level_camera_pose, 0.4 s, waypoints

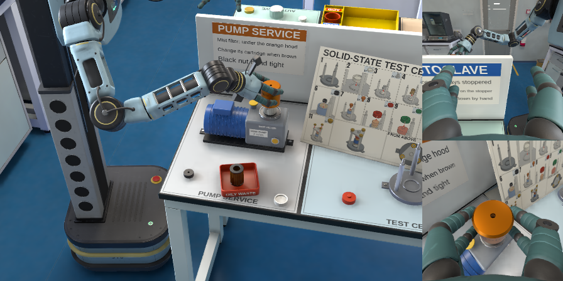R 124 1053 1380, 69 58 43, 53 0 -85, 48, tips 19 -32 131, 19 32 131, -19 33 131, -19 -32 131. L -16 957 1745, -24 11 -96, -97 1 24, 112, tips 19 66 131, 19 -66 131, -19 -66 131, -19 66 131. Base. Camera 2050, -3 67 74, 100 5 0
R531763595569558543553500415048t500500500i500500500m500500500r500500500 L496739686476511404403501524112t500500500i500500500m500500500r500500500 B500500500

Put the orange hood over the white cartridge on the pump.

R531771595569558543553500415033t500512498i500482496m500480496r500519496
